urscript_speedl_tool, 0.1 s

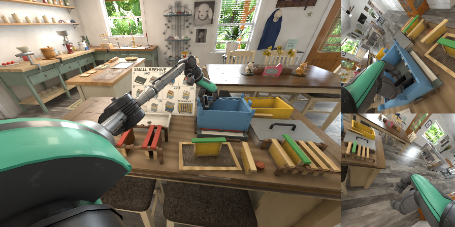R 544 148 -113, -1 100 0, 70 1 71, 28, tips 15 26 124, 24 68 126, 6 68 125, -10 40 66, -21 39 60. L 171 335 595, 2 98 17, -99 0 13, 16, tips 15 -32 124, 24 -62 125, 7 -63 125, -10 -43 56, -22 -42 51. Base. Head 45 32. Camera 1419, -2 55 83, 100 3 0

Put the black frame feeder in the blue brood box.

speedl(in_tool([0.000, 0.000, 0.000, 0.00, 0.00, 0.00]), a=5) # right
rq_move(180) # right
set_thumb([0.000, 0.000, 0.000]) # right
set_index([0.000, 0.000, 0.000]) # right
set_middle([0.000, 0.000, 0.000]) # right
set_ring([0.000, 0.000, 0.000]) # right
set_little([0.000, 0.000, 0.000]) # right
speedl(in_tool([0.000, 0.000, 0.000, 0.00, 0.00, 0.00]), a=5) # left
rq_move(252) # left
set_thumb([-0.003, 0.040, 0.015]) # left
set_index([0.006, -0.031, 0.014]) # left
set_middle([-0.002, -0.018, 0.009]) # left
set_ring([0.000, 0.000, 0.000]) # left
set_little([0.000, 0.000, 0.000]) # left
set_base([0.000, 0.000, 0.00])
set_head([0.00, 0.00])
